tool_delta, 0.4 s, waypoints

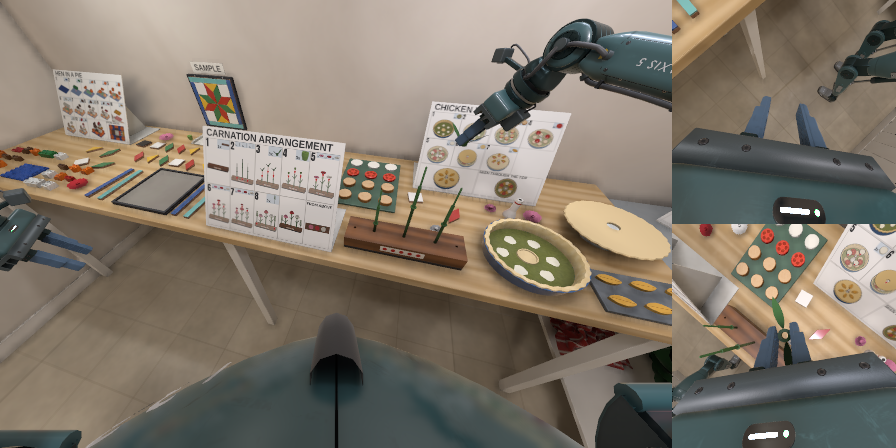R 304 242 516, -30 87 40, 81 0 59, 17. L -572 414 299, 46 87 17, 36 -1 -93, 37. Base. Head 0 46. Camera 534, 0 72 70, 100 0 0

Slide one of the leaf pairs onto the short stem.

R500500500500500500493 L500499500 B508569418
